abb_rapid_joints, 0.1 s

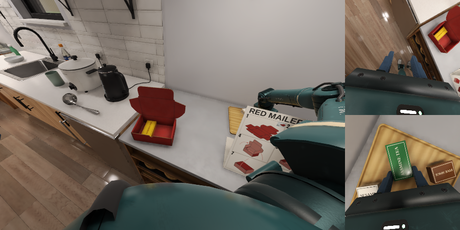R joints 81 75 -123 51 -93 55 -99, 330 -758 912, -13 -41 -90, -99 11 9, 51. L joints 148 66 -111 132 -69 90 -117, 343 243 1265, 35 -1 -94, 0 -100 1, 46. Torso joints 503. Base. Head -24 44. Camera 104 -33 1435, 66 -29 -69, -41 -91 0
T_ROB_R: MoveAbsJ [81.3,74.8,-122.8,50.9,-93.4,55.3,-98.8], vmax, fine, tool0;
T_ROB_R: g_MoveTo 50.6;
T_ROB_L: MoveAbsJ [148.0,66.1,-110.7,131.7,-69.4,90.2,-116.7], vmax, fine, tool0;
T_ROB_L: g_MoveTo 46.4;
Set_torso [503.1];
Set_base [0.0,0.0,0.0];
Set_head [-23.9,43.9];

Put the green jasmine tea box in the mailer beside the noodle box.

T_ROB_R: MoveAbsJ [82.8,75.7,-122.5,52.1,-94.7,56.5,-98.6], vmax, fine, tool0;
T_ROB_R: g_MoveTo 48.9;
T_ROB_L: MoveAbsJ [148.0,66.1,-110.7,131.8,-69.4,90.2,-116.7], vmax, fine, tool0;
Set_base [0.0,0.1,0.0];
